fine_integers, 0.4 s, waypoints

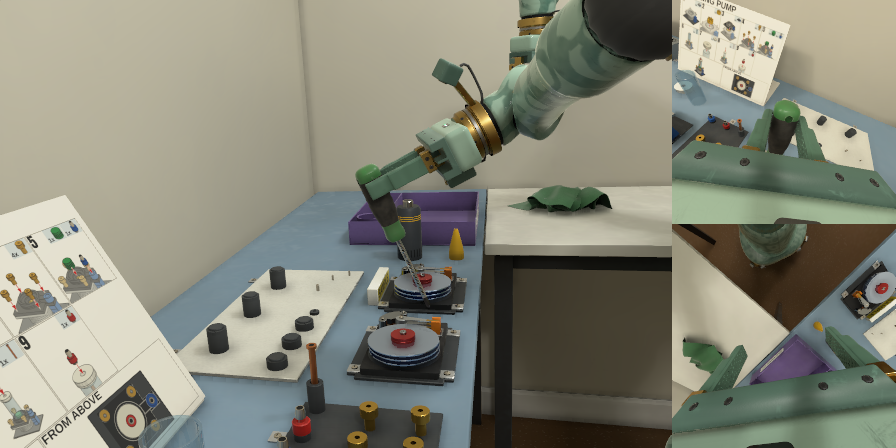R 434 -88 295, -1 3 -100, 15 99 2, 110. L 418 451 241, 70 59 -41, 65 -76 1, 33. Base. Camera -6 1015 380, 64 -73 -25, -76 -64 -7
43395,-8822,29516,-2327,-31177,-381,11000,41789,45074,24126,-22236,-8220,-14350,3259,0,0,0

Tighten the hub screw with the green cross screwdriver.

43409,-8829,29514,-2327,-31183,-376,11000,40273,42967,22785,-21615,-3424,-19533,0,-14,1,1
